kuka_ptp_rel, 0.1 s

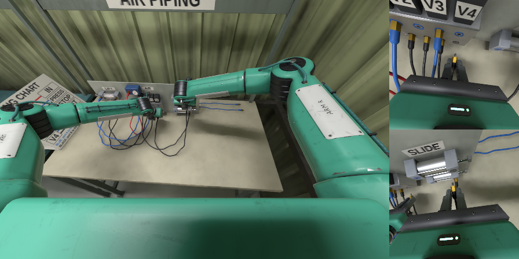R joints 92 6 -111 81 -117 67 -90, 693 47 163, 49 -4 -87, -8 -100 0, 13. L joints 77 42 -105 90 51 -49 63, 707 242 63, 49 -4 -87, -8 -100 1, 13. Torso joints 768. Base. Head 0 53. Camera 131 2 690, 60 0 -80, 0 -100 0

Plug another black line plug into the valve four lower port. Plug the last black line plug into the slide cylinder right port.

R: PTP_REL {A1 -0.01, A2 0.08, A3 0.09, A4 -0.77, A5 0.30, A6 -0.31, A7 -0.86}
R: GRIP(0.0)
L: PTP_REL {A1 0.09, A2 -0.34, A3 0.14, A4 -0.77, A5 0.56, A6 0.12, A7 -0.63}
L: GRIP(0.0)
